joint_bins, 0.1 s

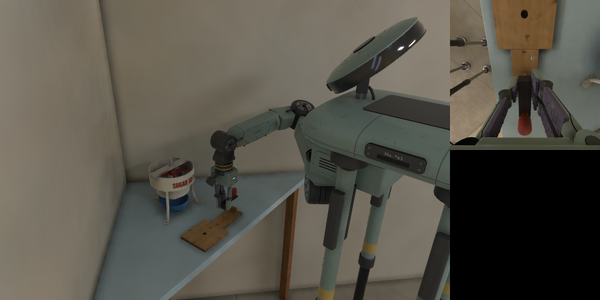R joints 47 107 -80 132 -71 85 -10, 543 127 78, 0 0 -100, 99 11 0, 21. Torso joints 572. Base. Camera -229 868 800, 65 -63 -43, -70 -72 -1

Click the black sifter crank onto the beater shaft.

127 130 133 122 133 132 125 2 128 128 128 128
